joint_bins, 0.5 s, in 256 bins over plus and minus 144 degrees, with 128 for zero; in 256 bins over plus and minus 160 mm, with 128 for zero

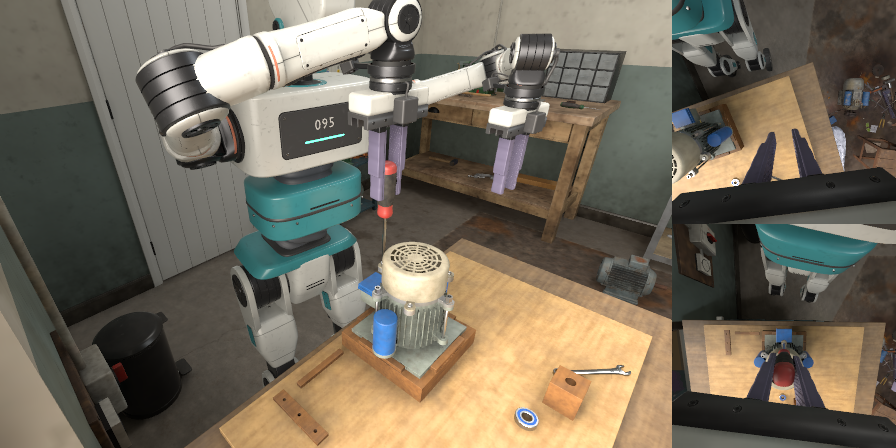R joints 115 16 -81 96 -63 102 -97, 364 -18 331, 0 0 -100, -4 100 0, 29. L joints 120 61 -100 110 110 -101 50, 399 289 270, 0 0 -100, 0 100 0, 30. Torso joints 390. Base. Camera 808 -420 597, -73 49 -49, 57 82 -2

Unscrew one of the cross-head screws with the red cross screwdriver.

129 128 127 128 128 128 107 1 128 128 128 128 128 128 128 59 129 128 128 128
